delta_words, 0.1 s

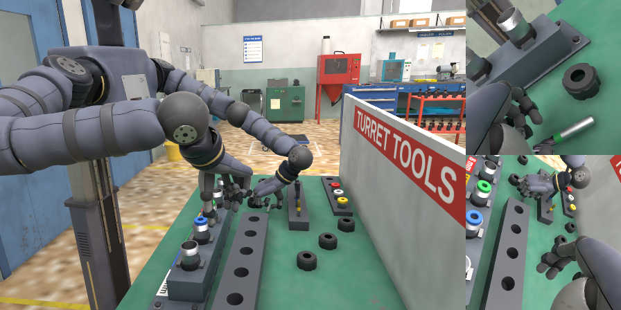R -30 264 512, 0 100 0, 51 0 86, 52, tips 15 13 125, 23 80 125, 6 80 126, -10 41 66, -21 39 59. L 95 470 911, 2 100 8, 98 0 -21, 14, tips 17 -26 106, 17 -68 107, 6 -44 74, -10 -40 66, -22 -39 59. Base. Camera 494, -1 29 96, 100 4 0

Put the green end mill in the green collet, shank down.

R right 0 open 1t500500500i500500500m500500500r500500500l500499499 L down 5 tipaway 0 close 1t500500500i500500500m499500500r500500500l500499500 B500500500
